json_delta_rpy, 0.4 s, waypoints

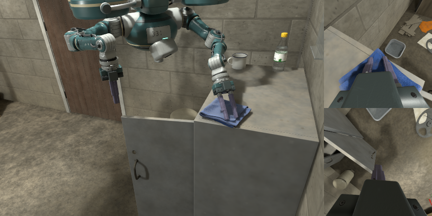R 375 -289 1011, 0 0 -100, 0 -100 0, 0. L 579 118 931, 66 -9 -75, -14 -99 0, 30. Camera 1237 -397 1435, -82 29 -49, 36 93 -7

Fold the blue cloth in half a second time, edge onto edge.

{"right": {"position": {"x": -0.1, "y": 0.0, "z": 0.0}}, "left": {"position": {"x": -12.7, "y": 3.0, "z": 31.1}, "rotation": {"roll": 0.2, "pitch": 1.1, "yaw": 0.0}, "grip": 0.48}}
